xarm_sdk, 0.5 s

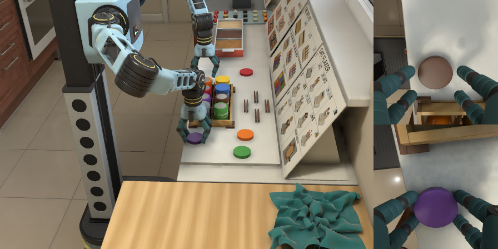R 331 -223 787, 0 0 -100, 100 -9 0, 44, tips 19 -30 131, 19 30 132, -19 31 132, -19 -30 132. L 341 204 820, 1 0 -100, 100 0 1, 52, tips 19 34 131, 19 -34 131, -19 -34 131, -19 34 131. Base. Camera 480 -1524 1673, -11 84 -54, 99 10 -5
right.set_servo_cartesian([331.3, -223.2, 787.1, 179.9, 0.0, 84.5])
right.set_gripper_position(334)
right.move_thumb(18.5, -29.8, 130.9)
right.move_index(18.6, 30.4, 131.7)
right.move_middle(-18.6, 31.0, 131.6)
right.move_ring(-18.6, -30.4, 131.5)
left.set_servo_cartesian([341.0, 203.5, 819.9, 179.6, 0.0, 89.8])
left.set_gripper_position(393)
left.move_thumb(19.0, 34.1, 131.2)
left.move_index(18.6, -33.8, 131.4)
left.move_middle(-18.6, -33.7, 131.3)
left.move_ring(-18.6, 33.7, 131.4)
base.move(0.0, 0.0, 0.0)

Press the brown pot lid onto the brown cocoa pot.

right.set_servo_cartesian([333.6, -198.6, 854.0, 179.9, -0.1, 85.8])
right.set_gripper_position(186)
right.move_thumb(18.6, -14.2, 127.2)
right.move_index(18.6, 8.3, 125.0)
right.move_middle(-18.6, 6.7, 124.3)
right.move_ring(-18.6, -8.5, 124.9)
left.set_servo_cartesian([341.3, 203.4, 819.9, 179.6, 0.0, 89.8])
left.set_gripper_position(392)
left.move_index(18.6, -33.7, 131.5)
left.move_middle(-18.6, -33.6, 131.3)
left.move_ring(-18.6, 33.6, 131.4)
base.move(-0.1, 0.0, 0.0)
